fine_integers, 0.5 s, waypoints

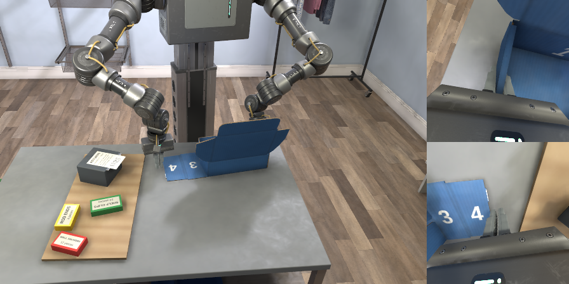R 439 -295 34, 0 0 -100, 3 -100 0, 5. L 470 118 22, 48 -2 -88, -6 -100 0, 9. Base. Camera 1484 -458 876, -77 28 -57, 32 95 4
43875,-29497,3368,-31397,-524,35,514,46996,11783,2194,30303,-900,7813,935,0,0,0

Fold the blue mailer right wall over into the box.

43789,-29056,1780,-31398,-447,36,0,47197,11753,1580,30257,-797,8071,808,2,0,2
